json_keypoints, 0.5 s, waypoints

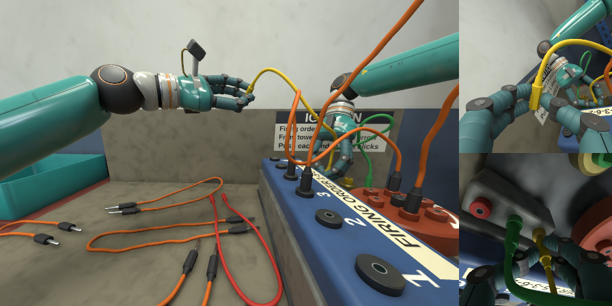R 544 -269 937, -28 34 -90, -84 -54 6, 0, tips 0 -3 140, 12 17 149, -12 12 147. L 559 -69 1120, 38 -92 4, -74 -33 -59, 8, tips 0 13 145, 12 -11 147, -12 -14 146. Base. Head -4 13. Camera 200 -7 1072, 97 -7 -23, -7 -100 0
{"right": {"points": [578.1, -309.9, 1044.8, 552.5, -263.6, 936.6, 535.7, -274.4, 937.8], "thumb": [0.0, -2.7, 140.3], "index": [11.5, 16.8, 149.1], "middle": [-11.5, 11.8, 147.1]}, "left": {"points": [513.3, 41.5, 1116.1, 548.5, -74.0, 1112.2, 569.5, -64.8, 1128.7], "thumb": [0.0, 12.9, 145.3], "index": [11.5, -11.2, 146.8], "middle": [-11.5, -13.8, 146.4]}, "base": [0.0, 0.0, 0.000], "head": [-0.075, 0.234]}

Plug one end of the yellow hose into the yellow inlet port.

{"right": {"points": [574.9, -300.0, 1044.8, 554.5, -259.3, 933.2, 534.6, -271.4, 934.8], "thumb": [0.0, -12.6, 145.2], "index": [11.5, 9.8, 146.1], "middle": [-11.5, 5.9, 146.0]}, "left": {"points": [514.1, 41.7, 1115.5, 552.3, -72.5, 1114.1, 567.1, -65.9, 1125.8], "thumb": [0.0, 2.7, 141.2], "index": [11.5, -1.2, 142.8], "middle": [-11.5, -5.0, 143.5]}, "base": [0.1, 0.1, 0.000]}
